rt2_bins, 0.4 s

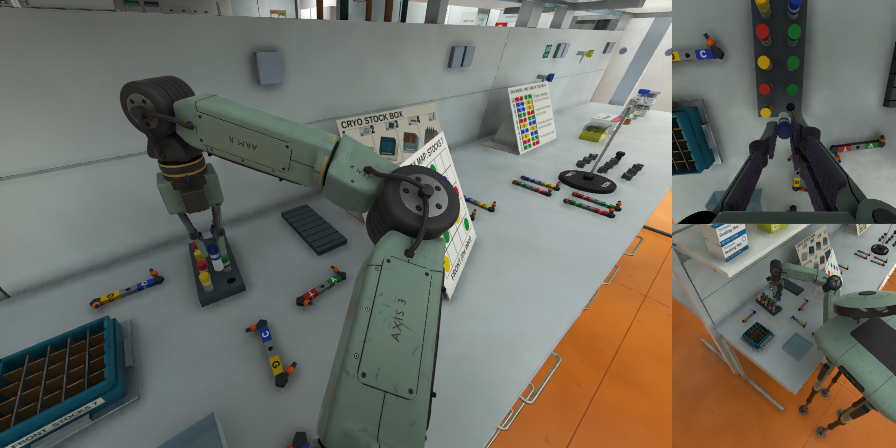R 688 48 130, 0 0 -100, 16 -99 0, 16. Base. Camera 238 -32 452, 76 -29 -57, -36 -93 0

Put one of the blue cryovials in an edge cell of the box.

0 101 190 140 129 128 134 232 128 128 128
